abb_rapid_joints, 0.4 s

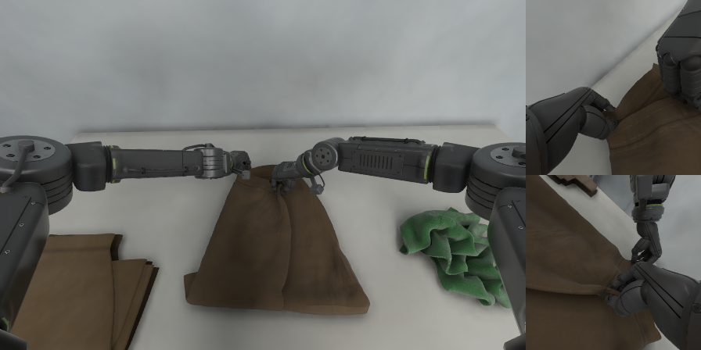R joints 81 32 -108 83 107 -31 -33, 551 -54 818, 1 4 -100, 34 94 4, 0, tips 15 38 102, 18 50 106, 4 47 104, -11 43 103, -24 44 92. L joints 83 28 -113 85 36 -32 84, 615 52 821, 9 -20 -97, -96 24 -14, 0, tips 9 -43 100, 18 -49 105, 1 -51 106, -10 -44 103, -24 -45 92. Torso joints 700. Base. Head 0 49. Camera 132 0 1368, 66 0 -75, 0 -100 0
T_ROB_R: MoveAbsJ [81.3,32.1,-108.1,82.6,107.2,-30.6,-33.1], vmax, fine, tool0;
T_ROB_R: g_MoveTo 0.0;
T_ROB_R: Set_thumb [14.7,37.8,101.9];
T_ROB_R: Set_index [18.5,49.9,105.7];
T_ROB_R: Set_middle [4.0,46.6,104.3];
T_ROB_R: Set_ring [-10.6,43.3,102.6];
T_ROB_R: Set_little [-23.5,44.4,92.1];
T_ROB_L: MoveAbsJ [82.8,27.9,-113.3,85.0,35.6,-32.2,84.1], vmax, fine, tool0;
T_ROB_L: g_MoveTo 0.0;
T_ROB_L: Set_thumb [9.0,-42.9,99.8];
T_ROB_L: Set_index [18.0,-49.2,105.4];
T_ROB_L: Set_middle [0.7,-51.3,106.1];
T_ROB_L: Set_ring [-10.4,-44.0,102.8];
T_ROB_L: Set_little [-23.5,-44.8,91.7];
Set_torso [700.2];
Set_base [0.0,0.0,0.0];
Set_head [0.0,48.7];

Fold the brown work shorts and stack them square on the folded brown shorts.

T_ROB_R: MoveAbsJ [83.7,32.7,-108.2,83.4,108.5,-32.0,-32.8], vmax, fine, tool0;
T_ROB_R: Set_thumb [18.9,69.0,80.5];
T_ROB_R: Set_index [16.3,23.9,93.7];
T_ROB_R: Set_middle [4.5,35.7,99.0];
T_ROB_R: Set_ring [-10.6,41.8,102.5];
T_ROB_R: Set_little [-23.4,44.1,92.1];
T_ROB_L: MoveAbsJ [82.6,27.9,-113.3,84.9,35.4,-32.2,84.2], vmax, fine, tool0;
T_ROB_L: Set_thumb [17.6,-70.0,80.5];
T_ROB_L: Set_index [16.5,-25.1,93.4];
T_ROB_L: Set_middle [3.6,-36.9,98.9];
T_ROB_L: Set_ring [-10.2,-42.7,102.4];
T_ROB_L: Set_little [-23.4,-45.2,91.8];
Set_torso [701.4];
